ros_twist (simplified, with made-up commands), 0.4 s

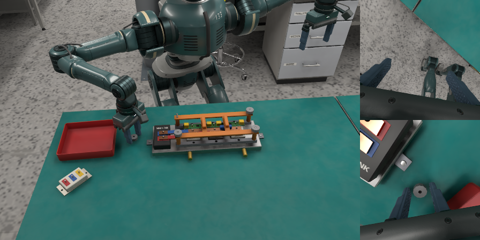R 358 -393 19, 0 0 -100, 54 -84 0, 37. L 360 340 198, 0 -1 -100, 8 -100 1, 110. Base. Camera 1143 -520 780, -69 27 -67, 40 92 -4

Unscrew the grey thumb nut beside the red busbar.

right_twist: {linear: {x: 0.021, y: 0.021, z: 0.085}, angular: {x: 0.00, y: 0.00, z: -0.41}}
right_gripper: {position: 0.037}
left_twist: {linear: {x: 0.000, y: 0.000, z: 0.000}, angular: {x: 0.00, y: 0.00, z: 0.00}}
left_gripper: {position: 0.110}
cmd_vel: {linear: {x: 0.000, y: 0.000}, angular: {z: 0.000}}
